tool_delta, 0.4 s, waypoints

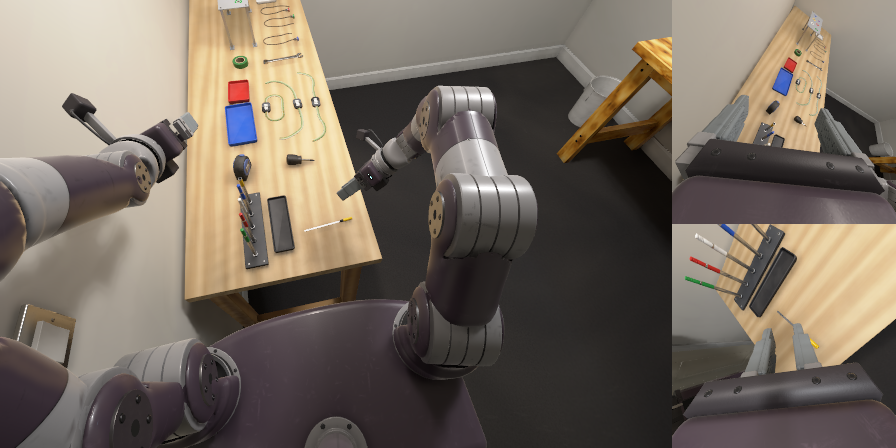R 26 691 489, -68 73 -11, 36 46 81, 27. L -305 409 410, -19 51 84, 88 -29 38, 94. Camera 825, 0 87 49, 100 0 0

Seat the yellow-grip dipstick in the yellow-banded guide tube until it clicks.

R457531503508498424500 L500500500500500500500
